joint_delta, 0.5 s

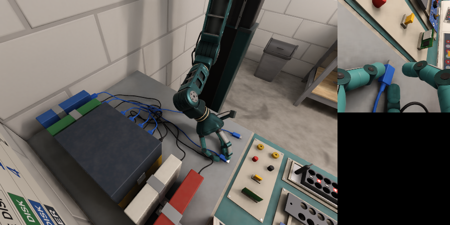R joints -13 7 83 45 -101 -7, 421 261 23, 32 77 -56, 91 -7 42, 28, tips 0 -22 152, 19 11 152, -19 11 153. Torso joints 711. Base. Camera 740 236 542, -53 -36 -77, -59 81 3

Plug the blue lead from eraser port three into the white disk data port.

R496503487499510496492t500508501i496498500m504498500 B500500500
